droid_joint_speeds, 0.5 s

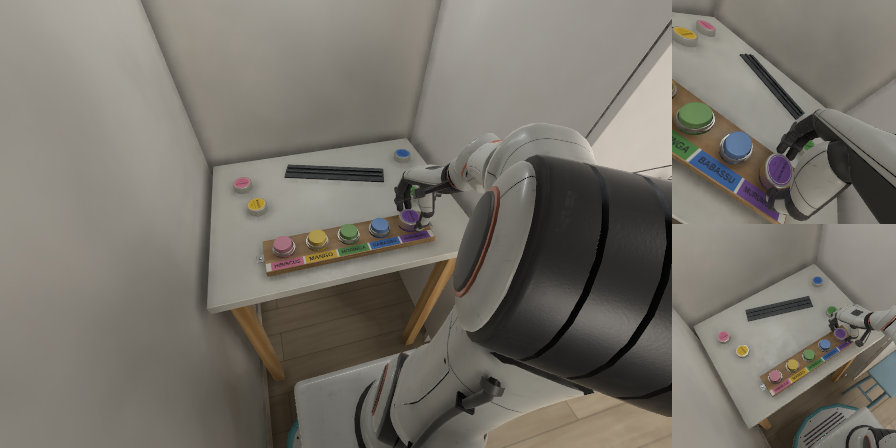R joints 38 -6 128 30 42 -80, 485 -199 59, -1 1 -100, 100 4 -1, 61, tips 21 26 177, 34 108 178, 9 108 178, -14 59 80, -31 59 73. Torso joints 417. Camera 17 136 622, 65 -17 -74, -25 -97 0

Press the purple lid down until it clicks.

[0.00, -0.04, -0.05, -0.10, 0.08, 0.08, 0.77, 0.000, 0.028, 0.000, -0.001, -0.032, 0.000, 0.000, -0.024, 0.000, 0.000, -0.006, 0.022, 0.001, -0.005, 0.018, 0.000]
